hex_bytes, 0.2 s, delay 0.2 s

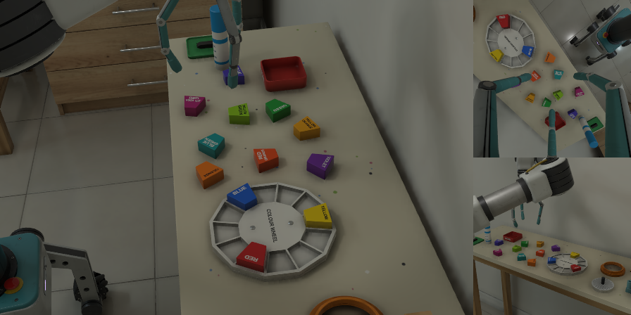R -65 535 848, 0 100 0, -49 0 87, 104, tips 0 -57 200, 51 29 200, -51 29 200. Camera 1513, -4 65 76, 100 6 0

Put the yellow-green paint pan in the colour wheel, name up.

7308AF89B8027FD6F09B28008678007AE7D08008527D0800
